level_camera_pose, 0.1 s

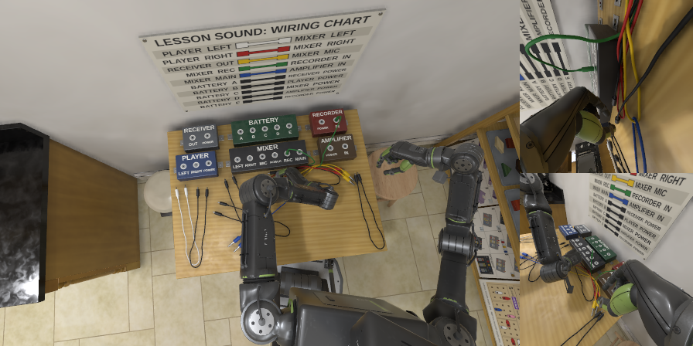R 393 888 208, -33 90 -28, -67 -1 74, 6, tips 15 32 124, 15 62 126, 6 43 74, -10 40 66, -22 39 60. L 66 1106 203, -78 61 -12, 18 3 -98, 8, tips 15 -30 124, 16 -63 125, 6 -44 74, -10 -41 66, -21 -39 60. Base. Camera 1965, 0 98 21, 100 0 0
R598722302467590472433499574006t500500500i500500500m500500500r500500500l500500500 L517776301422561488518503402008t500500500i500500500m500500500r500500500l500500500 B500500500

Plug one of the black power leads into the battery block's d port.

L516780301422561488518503402015t500505500i499495500r500499500
